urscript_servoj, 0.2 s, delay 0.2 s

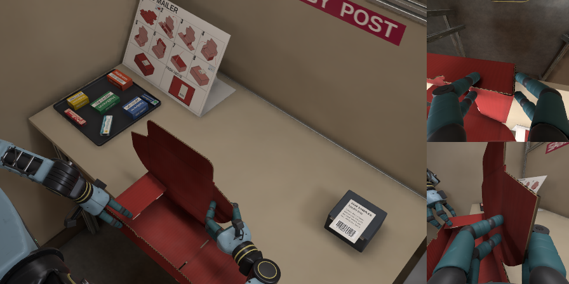R joints 16 42 -30 77 142 -62 -15, 501 -156 943, 28 96 -2, 96 -28 -1, 0, tips 19 3 126, 19 14 129, -19 13 131, -19 0 129. L joints 26 42 -69 131 21 -82 -11, 347 68 867, 37 -19 -91, -1 98 -21, 57, tips 18 36 131, 19 -37 131, -19 -45 131, -19 37 131. Torso joints 753. Base. Camera 44 -576 1919, 48 44 -76, 67 -74 0
servoj([0.2761, 0.7342, -0.5266, 1.3386, 2.4813, -1.0767, -0.2673]) # right
rq_move(255) # right
set_thumb([0.019, 0.003, 0.126]) # right
set_index([0.019, 0.014, 0.129]) # right
set_middle([-0.019, 0.013, 0.131]) # right
set_ring([-0.019, 0.000, 0.129]) # right
servoj([0.4550, 0.7399, -1.2043, 2.2947, 0.3610, -1.4239, -0.1858]) # left
rq_move(125) # left
set_thumb([0.018, 0.036, 0.131]) # left
set_index([0.019, -0.037, 0.131]) # left
set_middle([-0.019, -0.045, 0.131]) # left
set_ring([-0.019, 0.037, 0.131]) # left
set_torso([0.753])
set_base([0.000, 0.000, 0.0000])

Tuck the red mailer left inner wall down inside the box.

servoj([0.2833, 0.7407, -0.5429, 1.3396, 2.4625, -1.0640, -0.2467]) # right
set_thumb([0.019, 0.018, 0.117]) # right
set_index([0.019, -0.019, 0.108]) # right
set_middle([-0.019, -0.022, 0.106]) # right
set_ring([-0.019, 0.030, 0.103]) # right
servoj([0.5296, 0.6535, -1.1711, 2.1562, 0.5818, -1.5381, -0.2849]) # left
rq_move(165) # left
set_thumb([0.018, 0.027, 0.129]) # left
set_index([0.019, -0.022, 0.129]) # left
set_middle([-0.019, -0.029, 0.130]) # left
set_ring([-0.019, 0.023, 0.129]) # left
set_base([0.000, 0.000, 0.0001])
